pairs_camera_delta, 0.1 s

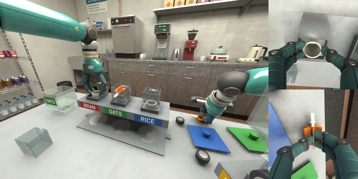R 338 129 460, 20 63 75, 35 -77 54, 0, tips 0 -7 145, 12 8 146, -12 8 146. L -177 9 449, 0 92 39, 95 13 -29, 31, tips 0 24 145, 12 -24 146, -12 -25 146. Base. Head 0 23. Camera 340, 0 -92 -39

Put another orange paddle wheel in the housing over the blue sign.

R: position x=+0 y=-1 z=+0 thumb thumb_x=+0 thumb_y=+15 thumb_z=-8 index index_x=+0 index_y=-11 index_z=-5 middle middle_x=+0 middle_y=-11 middle_z=-5 | L: position x=+0 y=-1 z=+0 grip=-15 thumb thumb_x=+0 thumb_y=-12 thumb_z=-4 index index_x=+0 index_y=+9 index_z=-3 middle middle_x=+0 middle_y=+10 middle_z=-3
